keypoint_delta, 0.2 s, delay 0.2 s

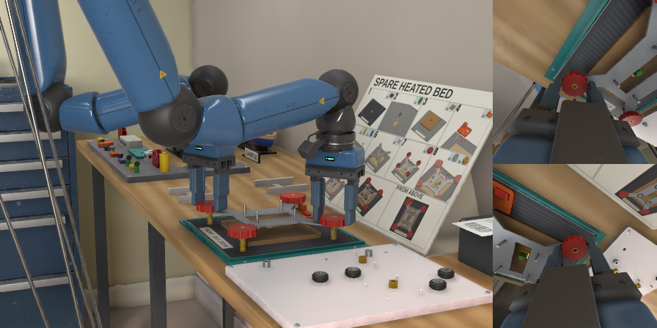R 156 365 1302, 0 100 0, 88 0 -47, 50. L -72 364 1402, 0 100 0, 74 0 -67, 50. Base. Camera 405, 0 20 98, 100 0 0

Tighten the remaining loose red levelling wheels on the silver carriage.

R500500500529501520468501482 L501500500445499487553499514 B500500500
